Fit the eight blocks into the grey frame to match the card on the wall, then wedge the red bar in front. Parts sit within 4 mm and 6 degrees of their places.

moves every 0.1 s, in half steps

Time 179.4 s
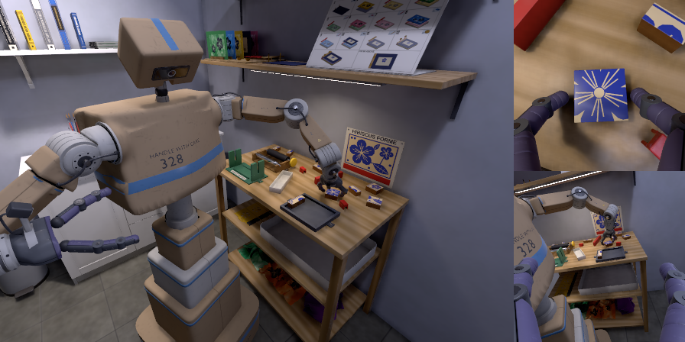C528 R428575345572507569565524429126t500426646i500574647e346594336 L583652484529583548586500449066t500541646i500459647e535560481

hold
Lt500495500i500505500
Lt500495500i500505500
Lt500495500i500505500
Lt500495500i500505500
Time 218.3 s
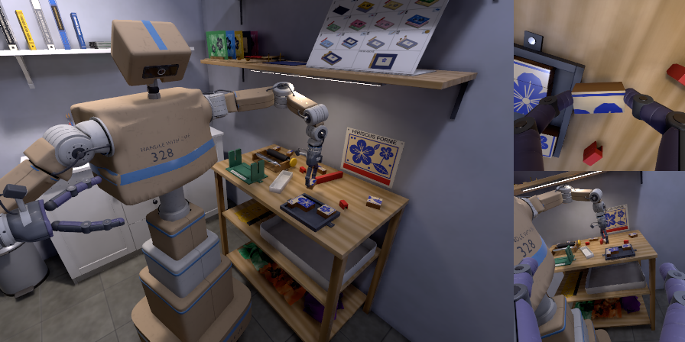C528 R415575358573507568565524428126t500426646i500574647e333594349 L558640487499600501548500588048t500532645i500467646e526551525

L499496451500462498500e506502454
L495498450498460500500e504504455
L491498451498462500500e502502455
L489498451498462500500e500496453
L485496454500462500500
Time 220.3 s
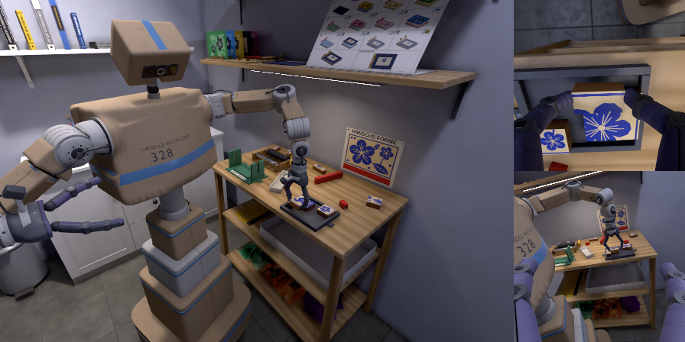C528 R415575357573507568565525428126t500426646i500574647e333594349 L536642452499600500437500578048t500532645i500467646e525550500

hold
hold
L499496504
L499496506
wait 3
L500500502
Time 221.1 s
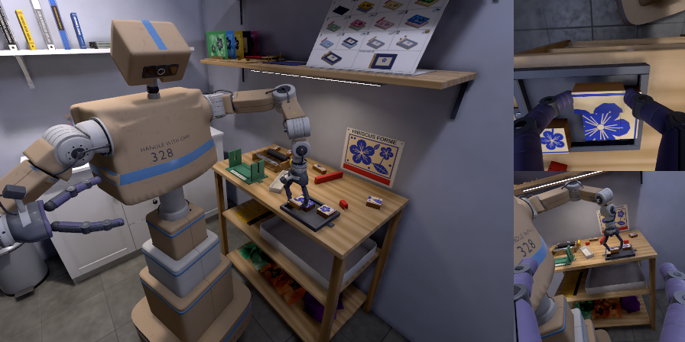C528 R415575357573507568565524428126t500426646i500574647e333594349 L536642452499600500437500578048t500532645i500467646e525550500

L505504503500500498500
L505506505
L503508506
L501510504
L501510504
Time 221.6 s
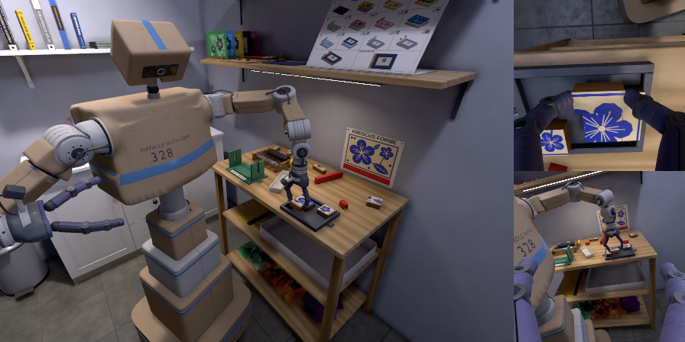C528 R415575357573507568565524428126t500426646i500574647e333594349 L537644452500600500437500578048t500532645i500467646e525551500

L499508504
L497508505
L497508505
L499508504
L498510502
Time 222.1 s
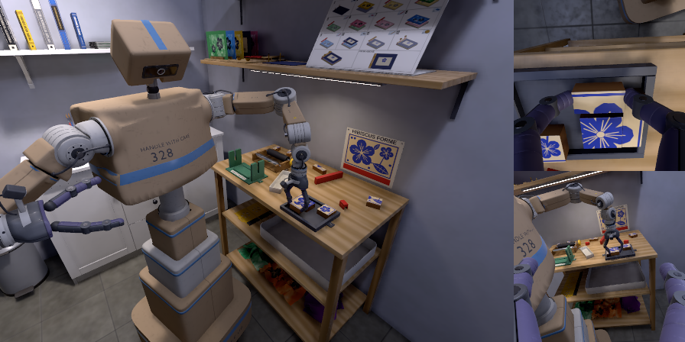C528 R415575357573507568565524428126t500426646i500574647e333594349 L537647453500600500437500578048t500532645i500467646e525553500

L498510502
L498510502
L498508502
L498508502
L498506502
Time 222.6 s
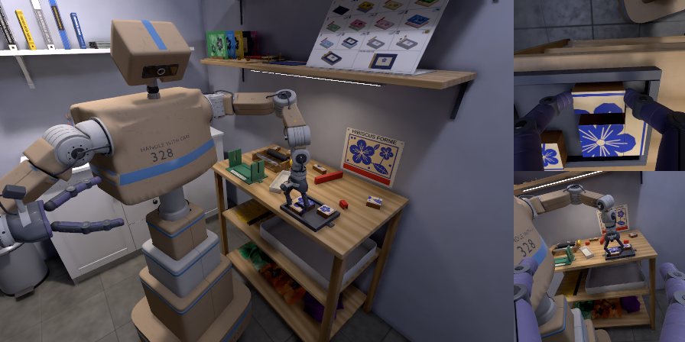C528 R415575357573507568565524428126t500426646i500574647e333594349 L536650453500600500437500578048t500532645i500467646e525555500

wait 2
Lt500477493i500536487
Lt500494499i500509499
L498496502t500502500i500499500
L496496501t500503500i500497500
L486496492t500506500i500494500
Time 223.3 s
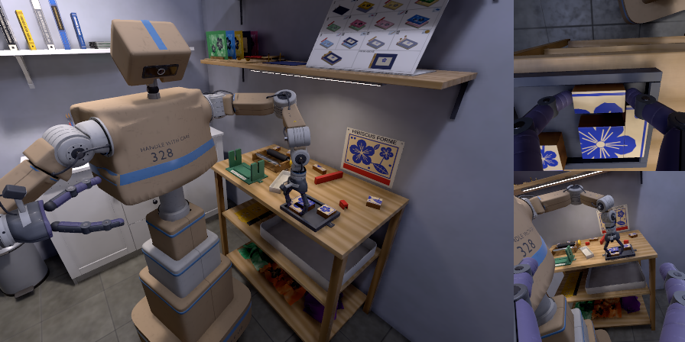C528 R415575357573507568565525428126t500426646i500574647e333594349 L536650452500600500437500578054t500535646i500464647e525555499

L481498483t500507500i500493500
L495498470i500495500
L513500461t500503500i500496500
L528500462i500497500
L531500472
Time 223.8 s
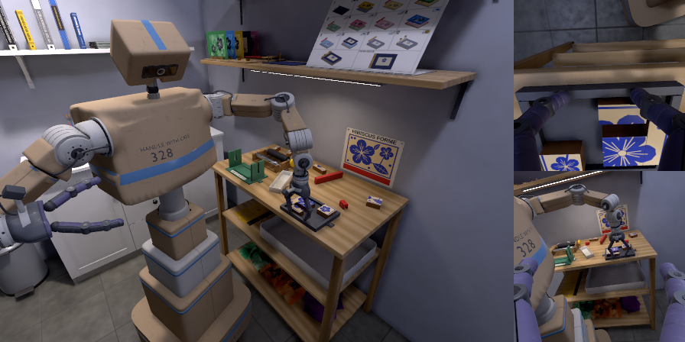C528 R415575357573507568565525428126t500426646i500574647e333594349 L538650443500600500437500578064t500541646i500460646e523556491

L529500493
L523500512i500497501
L520500521
L518500519
L510498512i500501500
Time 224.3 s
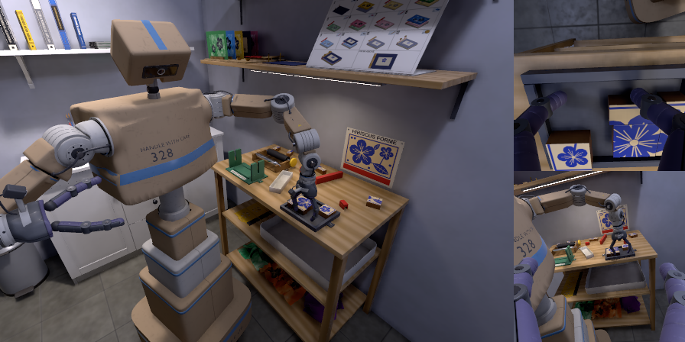C528 R415575357573507568565524428126t500426646i500574647e334594349 L543650445500600500437500578068t500541646i500457647e523557490

Li500502500
L498496502
hold
Lt500506501i500494500
L496496501t500517501i500484500
L494492499t500516500
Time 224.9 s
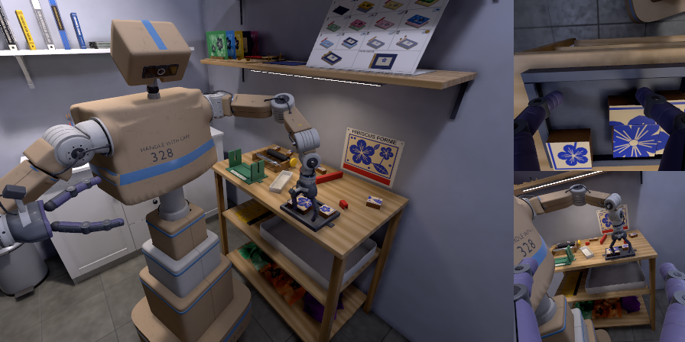C528 R415575357573507568565525428126t500426646i500574647e333594349 L543650445500600500437500578085t500551647i500450647e523557490

L494476499
L498460502
L500452502e495466497
L498456502
L498470502
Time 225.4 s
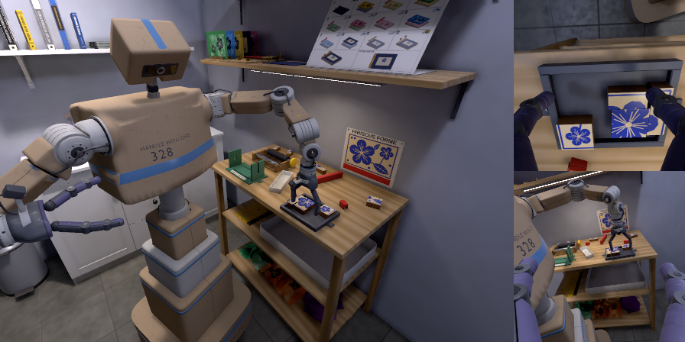C528 R415575357573507568565524428126t500426646i500574647e333594349 L543641444500600500437500578098t500558646i500443647e523550491

hold
hold
hold
L501498506
L515496514498502498500
L540494529495506497500e511512526
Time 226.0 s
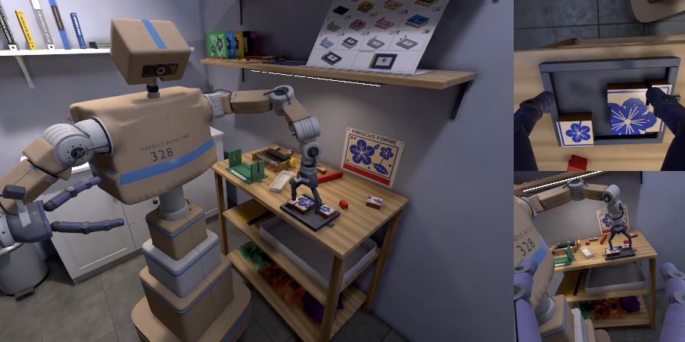C528 R415575357573507568565524428126t500426646i500574647e333594349 L544640445500600499438501578099t500558646i500443647e523550492

L569494554491508494500e516520552
L595494586490508490500e522524577
L610490622493510485500e519526592
L613492662499510482500e509528606
L608494702505508481500e501526618
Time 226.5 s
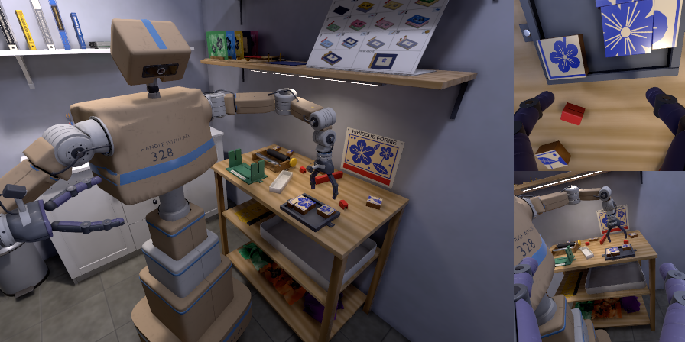C528 R415575357573507568565524428126t500426646i500574647e333594349 L570638471510599493445512583099t500558646i500443647e527556513

L591492731511508482500e490522622
L564490747518508485500e479518618
Re502496498 L531488736521506490500e470516603
L507486716521504494500e469510585
L490488679520502496500e470504571
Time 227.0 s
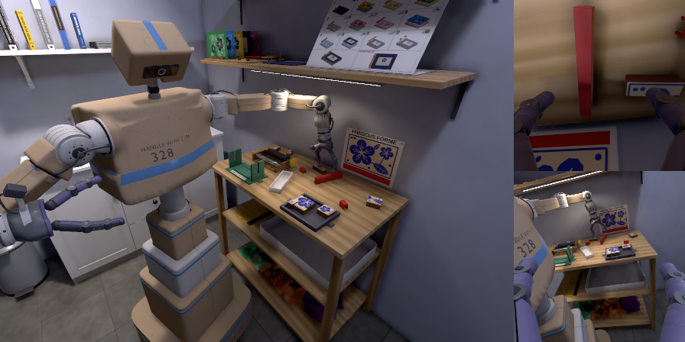C528 R415574358573507568565524428126t500426646i500574647e333594349 L585636532520598505451506587099t500558646i500443647e521560543

L486490621514502497500e478504547
L491492561508502501500
L496494521
L498498500502500500500
hold
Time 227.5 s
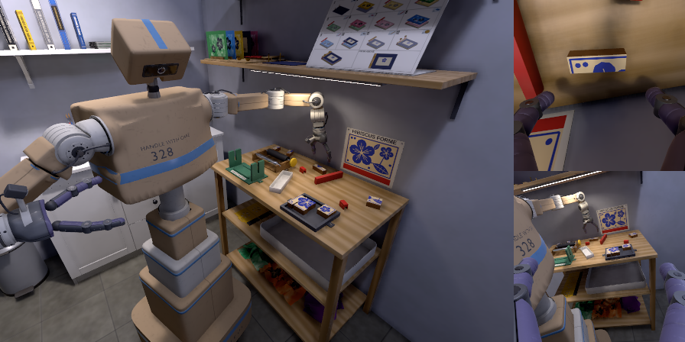C528 R416575358573507568565525428126t500426646i500574647e333594349 L583635549521597511452500588099t500558646i500443647e518560550

hold
hold
hold
L497496496
hold
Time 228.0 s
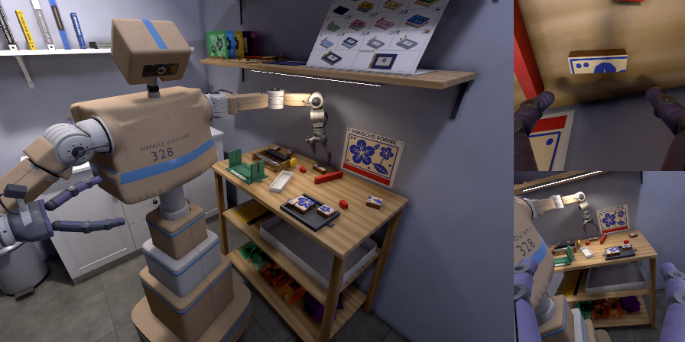C528 R416575358573507568565524428126t500426646i500574647e333594349 L583635549521597512452500588099t500558646i500443647e518560550

hold
hold
L496520499t500496500i500501500
L495544497t500491501i500508501
L497556496500498500500t500495500i500503500
L498556498t500491501i500512501
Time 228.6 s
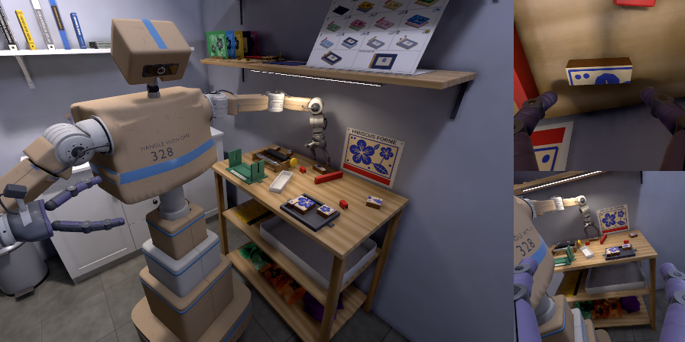C528 R415575358573507568565524428126t500426646i500574647e333594349 L583642548521597512452500588090t500553646i500446647e518564549

L498546500t500504500i500498499
L498536500
L498520500i500494499
hold
hold
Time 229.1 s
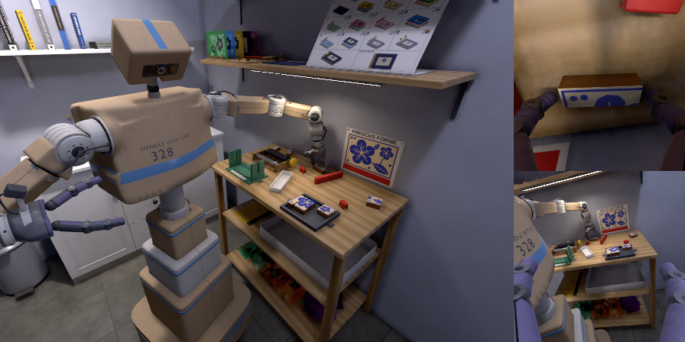C528 R416574358573507568565524428126t500426646i500574647e333594349 L583652548521597512451500587093t500555646i500446647e518568548

hold
hold
Lt500493500i500505500
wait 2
Lt500498500i500505500
Li500505500
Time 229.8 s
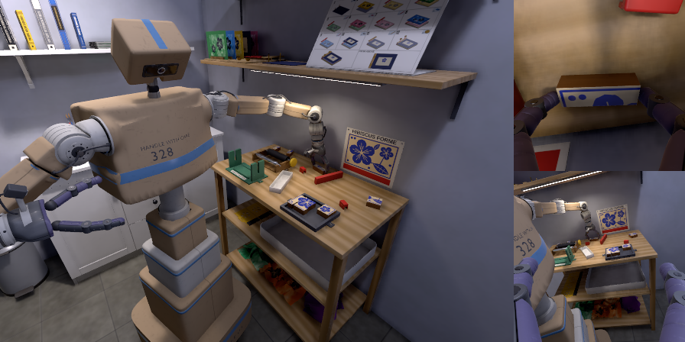C528 R416574358573507568565524428126t500426646i500574647e333594349 L583652548521597512451500587083t500549646i500450647e518567548

hold
Lt500496500i500509500
Lt500481498i500530496
Lt500467494i500548487
Lt500463492i500551484
L496494501t500460491i500553482
L496476501
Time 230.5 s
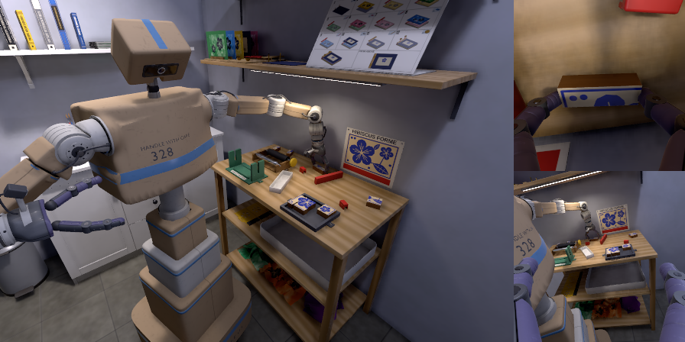C528 R416575358573507568565524428126t500426646i500574647e333594349 L583652548521597512451500587076t500547646i500454646e518567548

L498452500i500554481
L498434498
L498422498
L496428501
L498444500
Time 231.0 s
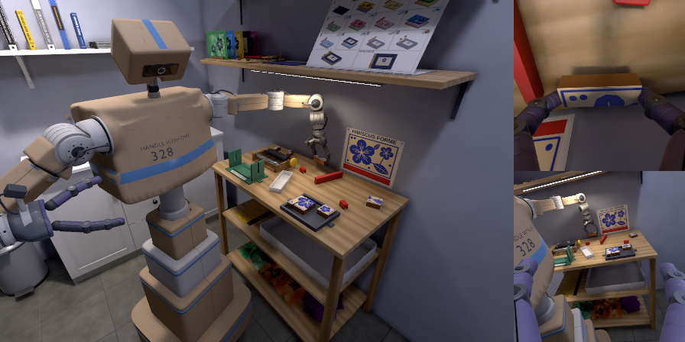C528 R416574358573507568565524428126t500426646i500574647e333594349 L583636548521597512451500587076t500547646i500454646e518561550

L498466498
L498486498
L498496500
hold
hold
hold
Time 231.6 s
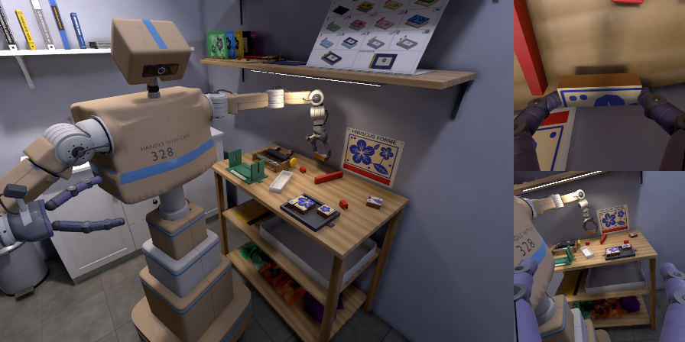C528 R416574358573507568565524428126t500426646i500574647e333594349 L583632548521597512451500587076t500547646i500454646e518559550

L498498498500502500500
L498498488500510500500
L499500472500526498500
L500504447500546498500
L500508423500568500500e502496498
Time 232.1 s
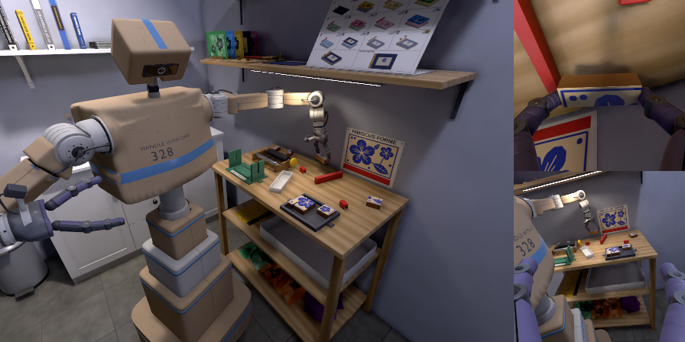C528 R416574358573507568565524428126t500426646i500574647e333594349 L583633540523597506474500597076t500547646i500454646e517560551

L497510405500584500500
L489508396500594500500
L484508391498604500500
L478508390498610500500e515496471
L472506389498612500500e521490461
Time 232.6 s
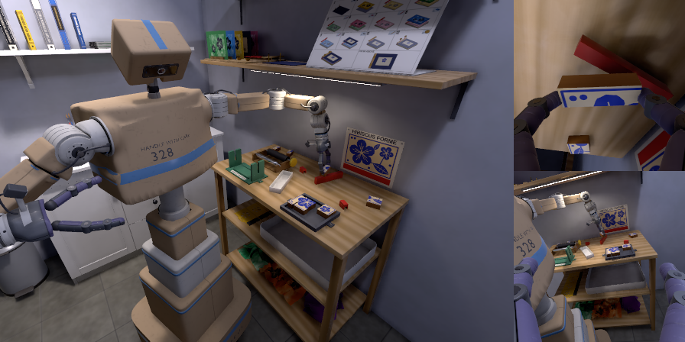C528 R416574358573507568565524428126t500426646i500574647e333594349 L580636511519597485561500579076t500547646i500454646e520560546

L464504393500614500500e522488451
L460502402500614500500e524492443
L455498409498612500500e521486437
L452500415498608500500e522484431
L452498426500604500500
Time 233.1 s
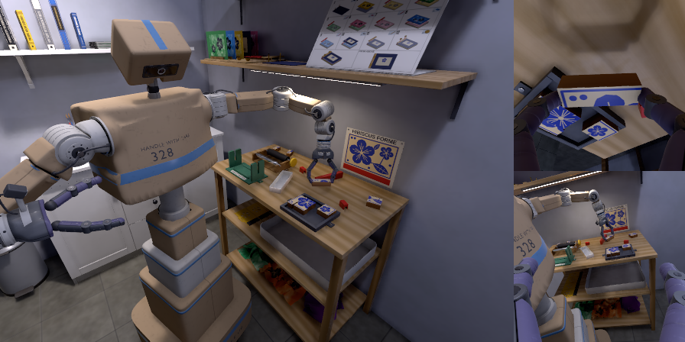C528 R416575358573507568565524428126t500426646i500574647e334594349 L568638485497597476599500489076t500547646i500454646e525556532

L452496438500596500500
L454496447500586500500
L458494457498576500500
L464496468498562500500
L474496478500544500500
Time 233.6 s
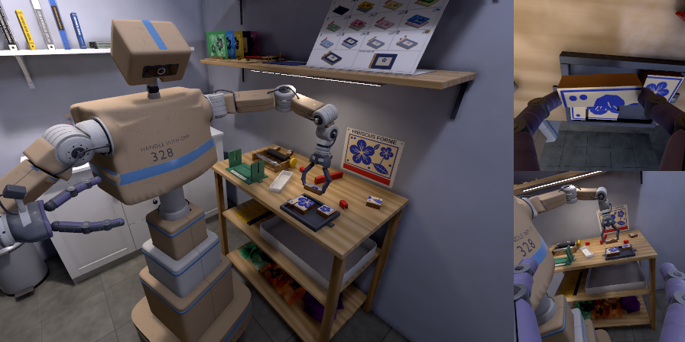C528 R415575357573507568565524428126t500426646i500574647e333594349 L558637474483597482572500431076t500547646i500454646e527553516

L482496489500528500500
L491496498500512500500
L496498501
hold
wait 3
L499498504
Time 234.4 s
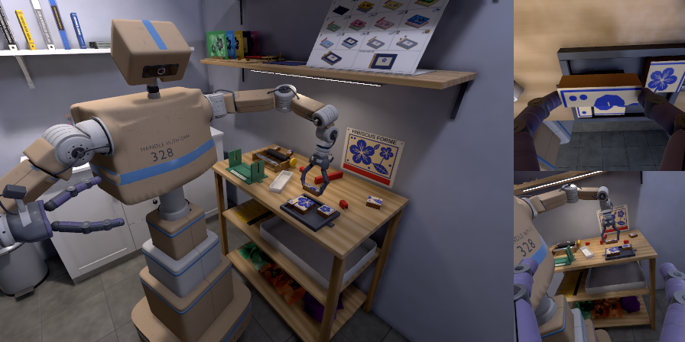C528 R415575357573507568565525428126t500426646i500574647e333594349 L556637472481597485563500422076t500547646i500454646e527552513

hold
L497498505
hold
hold
L496508501
